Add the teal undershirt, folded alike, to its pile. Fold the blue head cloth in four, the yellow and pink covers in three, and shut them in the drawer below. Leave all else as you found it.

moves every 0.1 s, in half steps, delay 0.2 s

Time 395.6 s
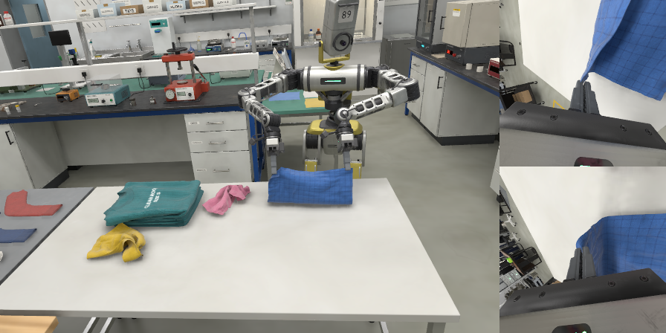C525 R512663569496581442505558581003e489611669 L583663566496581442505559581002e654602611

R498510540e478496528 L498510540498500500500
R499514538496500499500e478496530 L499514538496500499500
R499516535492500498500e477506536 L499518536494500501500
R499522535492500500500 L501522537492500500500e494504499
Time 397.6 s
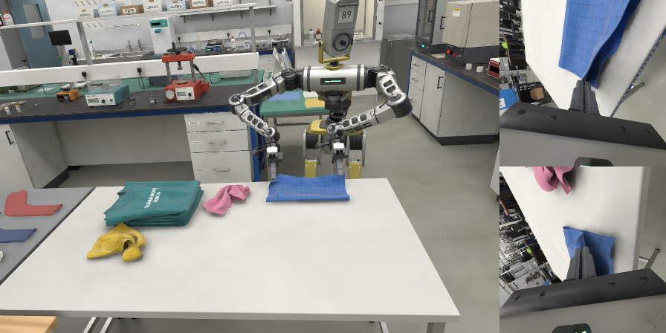C525 R513685599495567426505574567003e477625696 L584685595496567426505575566002e647617613

hold
hold
R500504502498500500500 L500504498498500502500
R499508504496500501500 L498508498496500501500
R498514508494500501500e501516515 L498512500494500501500
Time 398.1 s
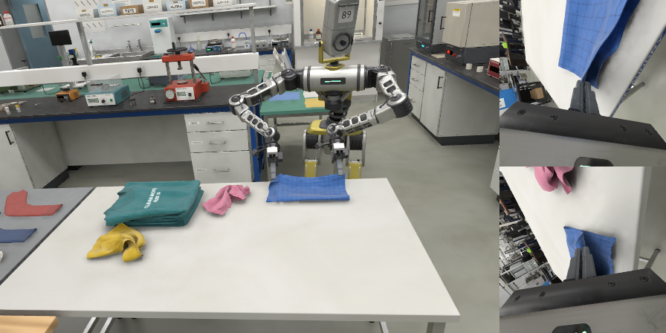C525 R513685598495567426505574567003e477625696 L584685595496567426505575566002e648617613

R500516510494500501500e504526519 L498514500494500501500
R500516510494500501500e504526521 L498516500492500500500
R500516510492500500500e504522519 L498518500492500500500
R500516510492500500500e504520519 L498516500494500501500
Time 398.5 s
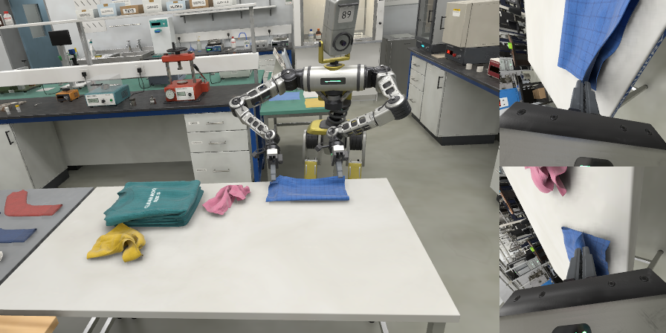C525 R513688600495564423504577564003e478629699 L584688595495563423504577563002e646619613

R498514508494500501500e505520517 L498512500494500501500
R499510506496500501500e504516513 L498510500
R499506504e504514511 L498508500496500501500
hold
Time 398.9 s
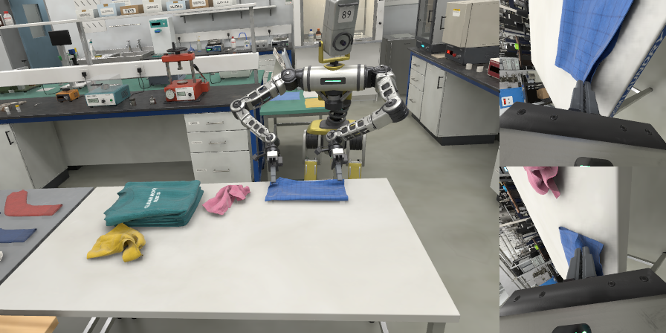C525 R513691602495560420504580560003e479633703 L584691595495560420504580559002e644622614

R502502500
hold
hold
hold
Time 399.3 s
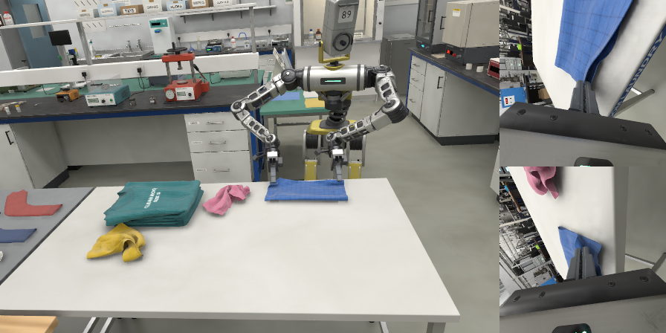C525 R513692602494559420504581559003e479635704 L583692595495558419503581558002e644623614

R500500500500498500510 L500502500502500500510
R498498500 L502500500
R498496500498500500500e503508507 L502498500
R500496500498500500505e504512509 L500496500500500498505
R500498500e503508507 L498496500
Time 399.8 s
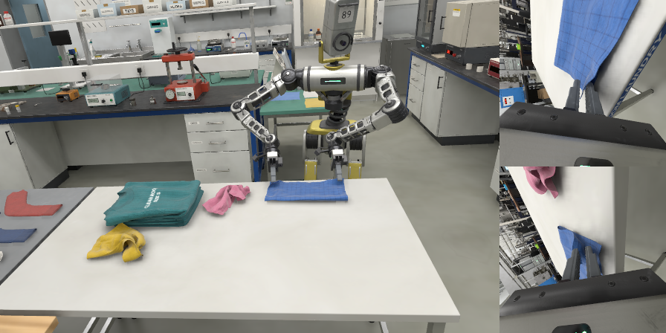C525 R513692602495559420503581559013e479635704 L584692595494559419503581559012e644623614

R500496498e503506505 L498496500500500500503
R500498500e503508507 L500496498500500500500
Re503508507
hold
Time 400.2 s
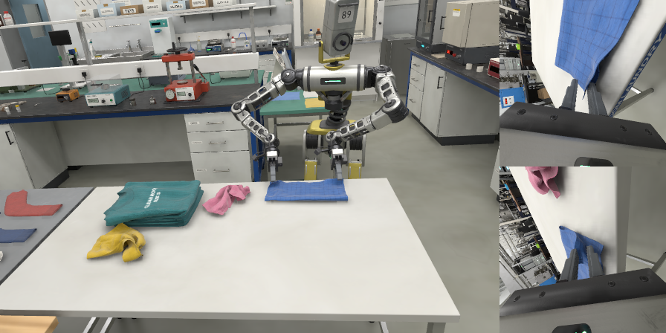C525 R512691602495559419503581559018e480637706 L583691595495559419504581559020e644623614

R500498500500500500503
hold
hold
hold
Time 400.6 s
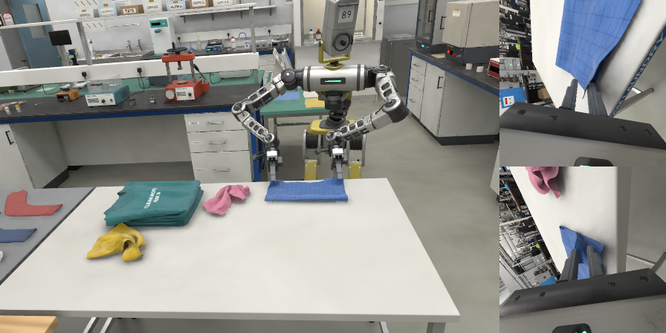C525 R512691602495559419503581559021e480638706 L584691595495559419504581559020e644623614

hold
R498498510 L504498511502500500503
R494494521502500500507 L508494522502500500508e500492498
R490490533504502499500e492492531 L514488531504500499500
R488486539504502499509e492492539 L515484536504500499504
